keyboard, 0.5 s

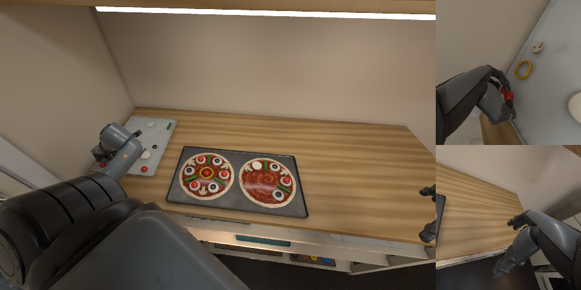R 446 357 128, 0 100 0, 71 0 71, 96, tips 17 -13 122, 29 106 123, 6 107 125, -18 107 121. L -439 568 413, -13 98 -16, 89 4 -45, 10, tips 18 -27 108, 25 -63 109, 6 -44 70, -13 -40 62. Base. Head 38 48. Camera 1451, 0 74 67, 100 0 0

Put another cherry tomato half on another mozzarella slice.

L> d94 r15 w30 e10 x4
